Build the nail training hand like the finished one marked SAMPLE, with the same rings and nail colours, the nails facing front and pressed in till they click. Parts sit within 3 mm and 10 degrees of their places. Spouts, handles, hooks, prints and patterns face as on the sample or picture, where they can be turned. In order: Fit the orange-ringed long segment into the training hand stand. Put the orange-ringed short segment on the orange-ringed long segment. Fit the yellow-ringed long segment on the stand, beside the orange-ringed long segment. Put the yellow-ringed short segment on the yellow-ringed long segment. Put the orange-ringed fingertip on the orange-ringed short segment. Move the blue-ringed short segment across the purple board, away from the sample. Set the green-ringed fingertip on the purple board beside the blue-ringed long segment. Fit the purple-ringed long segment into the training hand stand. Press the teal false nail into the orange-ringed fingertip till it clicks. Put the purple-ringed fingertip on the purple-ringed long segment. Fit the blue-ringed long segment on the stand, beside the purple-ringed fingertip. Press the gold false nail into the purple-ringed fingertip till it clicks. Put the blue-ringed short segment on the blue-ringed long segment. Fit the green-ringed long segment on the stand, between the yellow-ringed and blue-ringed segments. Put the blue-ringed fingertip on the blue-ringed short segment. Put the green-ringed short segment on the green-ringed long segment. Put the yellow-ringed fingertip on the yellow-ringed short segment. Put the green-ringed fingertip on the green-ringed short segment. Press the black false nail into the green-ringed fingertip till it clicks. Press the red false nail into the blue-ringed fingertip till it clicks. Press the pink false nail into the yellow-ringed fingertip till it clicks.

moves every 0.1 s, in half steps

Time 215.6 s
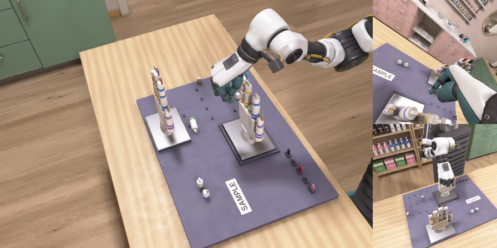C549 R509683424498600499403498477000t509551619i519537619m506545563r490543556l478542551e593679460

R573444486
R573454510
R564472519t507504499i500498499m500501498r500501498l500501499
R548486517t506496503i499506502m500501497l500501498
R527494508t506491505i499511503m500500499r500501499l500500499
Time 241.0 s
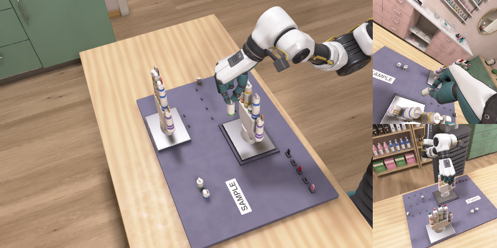C549 R511680423495600499402495482000t515538624i517552626m506545562r490542556l478542551e594680457

R581458513500504502500
R568472518
R549486513498502500500
R525494506
R510498499
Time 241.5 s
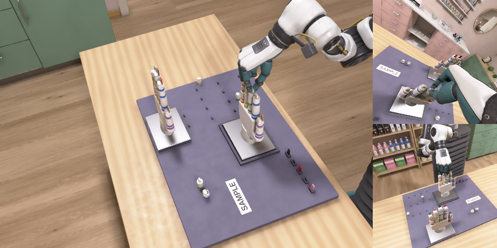C549 R524675426494600498401494484000t515538624i517552626m506545562r490542556l478542551e599681466

hold
hold
hold
R502498498502498500500
R502500498502496498500
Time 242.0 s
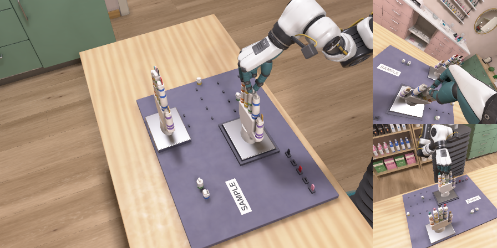C549 R524676426495600499402495483000t515538624i517552626m506545562r490542556l478542551e600681466

R502504498500496498500
R500506498
R502508498
R503508496
R503508496
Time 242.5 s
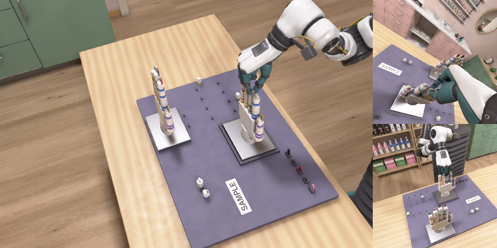C549 R524678426495600498402495482000t515538624i517552626m506545562r490542556l478542551e600681468

R503512496500498500500
R502514498t506525489r500501500
R502516498
R502518498
R502522498
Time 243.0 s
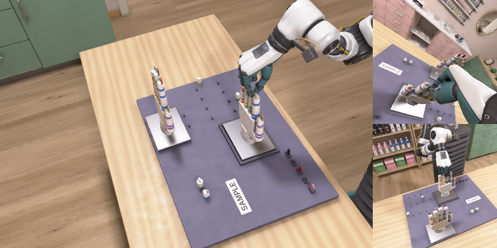C549 R524679426494600498402494481000t515538624i517552626m506545562r490543556l478542551e602681469

R503524496
R503524496
R503528496t503524490i505474487
R502532498
R502536498
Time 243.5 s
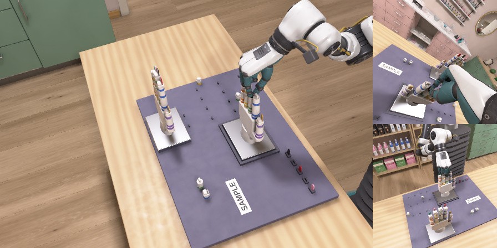C549 R524680426493600498402493481000t514539624i516553626m506545562r490543556l478542551e603682469

R500542498
R496500497500500498500
R498498498501500496500
hold
R503502496
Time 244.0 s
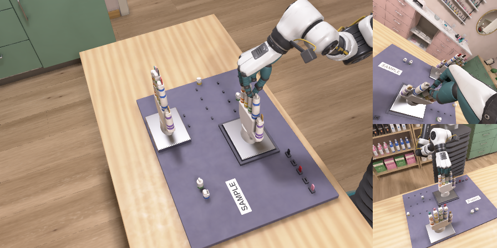C549 R523680426494600498402494481000t514538624i516552626m506545562r490543556l478542551e602681469

hold
hold
R501496496
Rt504525489i505475488
hold
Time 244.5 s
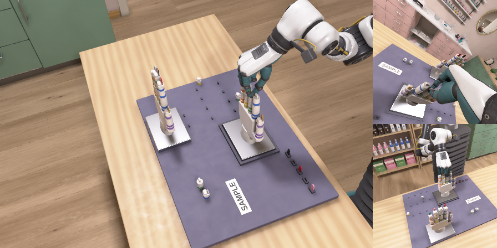C549 R524680426495600498402494481000t514538624i516553626m506545562r490543556l478542551e602681469

hold
Rt504524490i505477489
Rt502512496i502488496
Rt500499500i500501500
Rt500497500i500502500
R502498498t500495500i500504500
Rt501492500i499510499m500499503r500499502l500499501
Rt501492500m500499504r500497504l500499503
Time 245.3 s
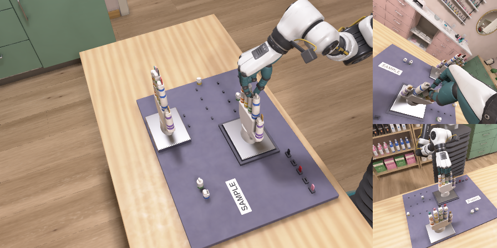C549 R524680426494600498402494481003t514533624i516557626m506544563r490543557l478541551e602681469

Rt501496500i499506500m500499508r500498506l501497504
Rt501501500m500500505r500499503l501499505
R500484498i500499500m500500503r500500502
R501462496502500498500t501500500i499501500m500500502r500500502l500500503
R491448491t500496500i500504500m500500502
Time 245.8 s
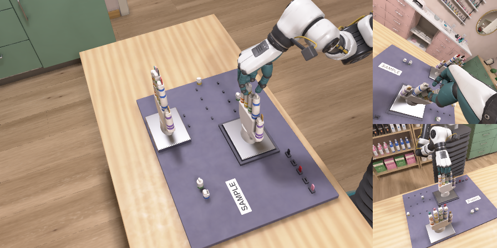C549 R524676426495600498402495481008t515531624i515563626m506543570r490540562l479539557e600680468

R476450481m500500502r500500502l500500502
R456478468500498498500m500500502r500500502
R437514457500496498500m500500502r500500502
R427544447500494498500m500500502r500500502
R425558443502494500500
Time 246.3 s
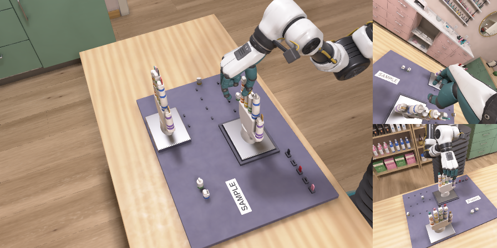C549 R511675418497600498402497478014t515527624i515567626m507543573r490540565l479539559e591679450

R430566440502494500500
R439570433502494500500
R450570426500494500500
R459570420500494500500
R467568417502496500500
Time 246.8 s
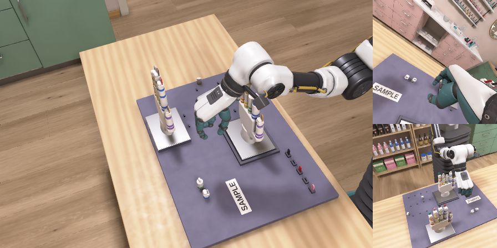C549 R495693400499600499404499472014t515526624i515568626m507543574r490540566l479539559e589676430

R474570414502496500500
R479576418500494500500
R484586429500494500500
R489582450
R494572471
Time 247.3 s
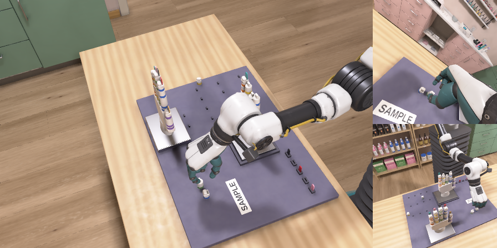C549 R489714381501600500405501468014t515526624i515568626m507543574r490540566l479539559e587670416

R499546490500500502500
R502520498
hold
hold
R504498501
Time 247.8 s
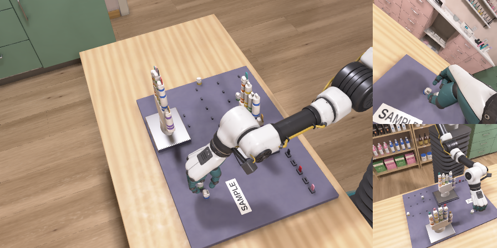C549 R489720380500600500405500468014t515526624i515568626m507543574r490540566l479539559e587669415

R504508501500508500500
R504518501500514502500
R502522498
R504522499500504500500
R502516498
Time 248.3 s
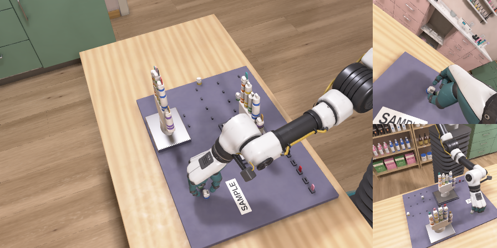C549 R489726380500600500403500475014t515526624i515568626m507543574r490540566l479539559e587669414

R502510500
R502502500
hold
hold
Rt500505500i500494500
hold
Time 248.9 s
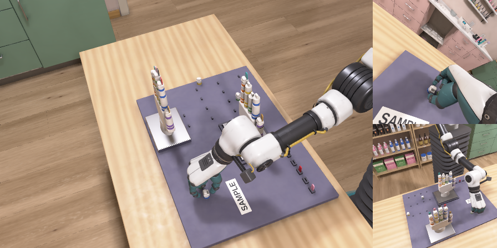C549 R489727380500600500403500475013t515527624i515567626m507543574r490540566l479539559e587669414

Ri500494500
Rt500504500i500493500
Rt500504500i501494500
Rt501500500i500497499
Rt501507498i502491497m500500499r500500499
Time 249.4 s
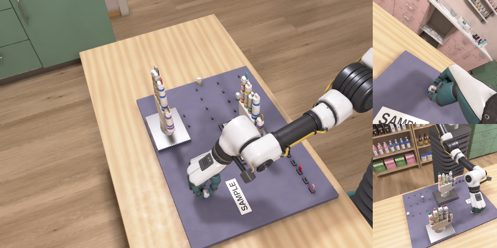C549 R489727380500600500403500475005t515531625i516559626m507543574r490540566l479539559e587669414

Rt502515495i503485494m500500497r500500497l500500497
R502492498t502521492i504481492l501500497
R502472500m500500497r500500497
R504448501t502520493i502480492m500500497r500500497l501501498
R509422507m500500497l500500498
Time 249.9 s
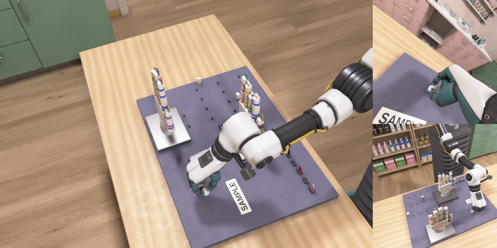C549 R489722380500600500403500475002t514534623i521558626m507543570r490540562l479540556e587670415

R516406514t505518494m500500497r500500497l500500498
R525400526500498502500t507519494i497480491m500500497r500500497l500500498
R534402535
R544410544t509519494i494480491m500500497r500501497l500501498
R549414551502498500500t511517494i491480490l500501498
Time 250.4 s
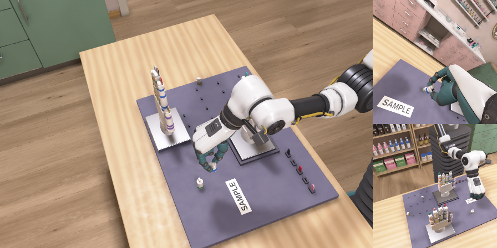C549 R496699388498600500403498474000t511536623i528555625m507543566r490540558l479540553e591675419

R553420556
R556426560t512519493i498479490m500501498r499501499l500501499
R560430565500498500500t506520492i503483493
R562434565t500521492m500501499r499502499
R561436567t498520493i499481492
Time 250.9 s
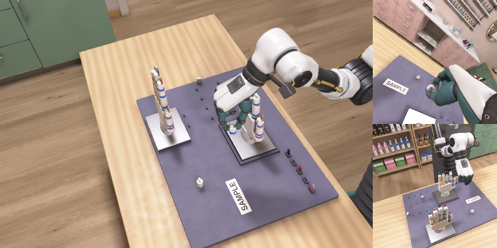C549 R510680403497600500404497472003t523533624i517558626m507545563r490542556l478542551e594680431

R563440567
R560446565502500500500t497519493i502482492
R557454558
R542474544500498500500
R530490530
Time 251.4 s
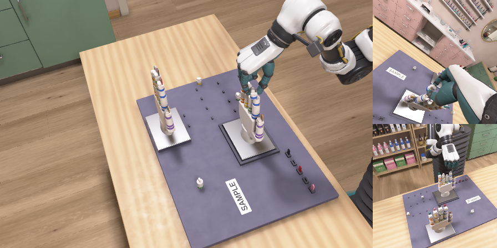C549 R524669419496600500404496472003t521534624i516558625m507545563r490543556l478542551e594681452

R516498514
Rt497519493i504481492
hold
R501498496
hold
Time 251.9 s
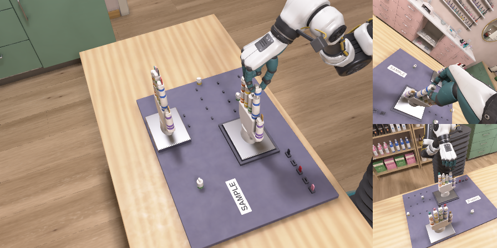C549 R526669421497600500404497471003t518534624i519559626m507545563r490543556l478542551e595680457

R502498498504494501500i501479492
R502498498508482503500
R500498498512472504500
R500500498514468504500
R503502496512474504500t505518494i498478491
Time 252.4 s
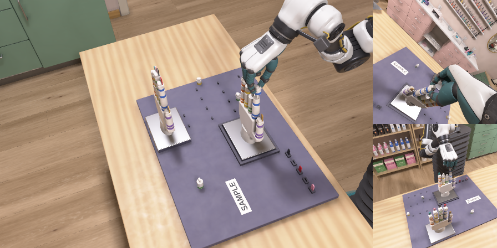C549 R525669421494600507411498455002t514534624i521558626m507545563r490543556l478542551e594679460

R503506496
R503508496500500502500t507518494i497478490
R505510497500508500500
R504514499500514500500t510519493
R504516499500516500500t510520493i499481491
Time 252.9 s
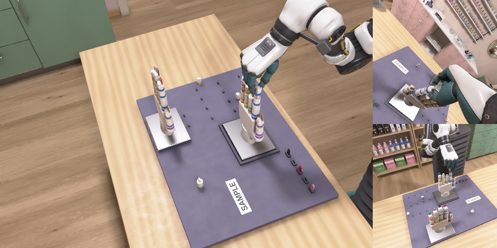C549 R525671421492599509411497455004t515532624i519557626m507545563r490543556l478542551e595681458

R504518499500514498500
R504514499
R504514499
R504514499
R501496496500500500500
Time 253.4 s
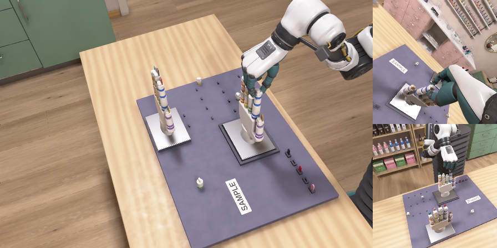C549 R526673421493599509408497460004t520533624i521557626m507545563r490543556l478542551e598682456

R501494496
hold
hold
hold
hold
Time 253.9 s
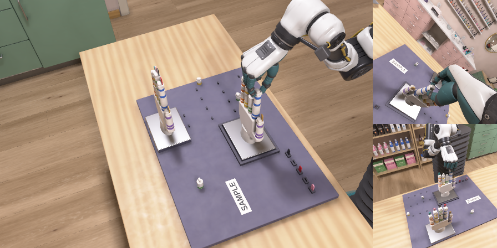C549 R525673421493599509408497460004t520532624i521557626m507545563r490543556l478542551e597682455

R500496500500516500500
R500496500500528500500t502515495i498484493
R500496498500522500500t501505498i499495498
R501496496502510500500t500499500i501501500
Rt501497500i502503500
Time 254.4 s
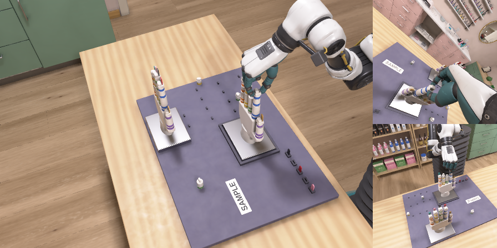C549 R525673421494599510404497473007t520530624i521559626m507545563r490543556l478542551e598684447

Rt501496500i502505500
Rt498494500i498509500m500499505r500498504l501498502
Rt496497500i496507500m500498507r500499504l501498505
Rt496499500m500498507r500498507l500499504
R504494499i497501500m500500506l500499502
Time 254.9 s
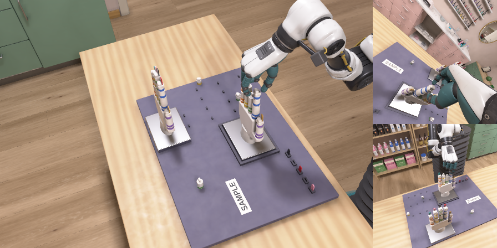C549 R525672421494599510404497473014t516526624i518568626m507542570r490541562l478540555e598684446

R504472499498500502500t498501500i497500500m500501504r500501503l500500502
R500452498497498504500m500501503r500500502
R491446491497498506500r500500502
R479460479t500505500i500495500r500499502l501499503
R463494465500498498500t501506499i501494499
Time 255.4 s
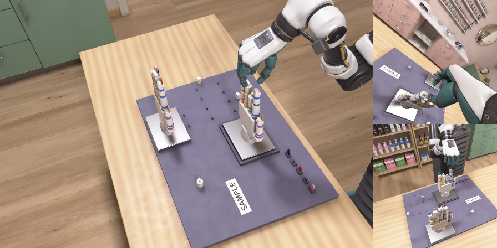C549 R522663419492599508404494472011t515529624i515565626m507543574r490540565l479539558e592680443

R448528452501498492500t500504500i500496500
R439554447499496492500t500506498i501493498
R437566445497496495500t500498500i499500500
R437576447494494499500t500499500
R438576449494494499500i499503501
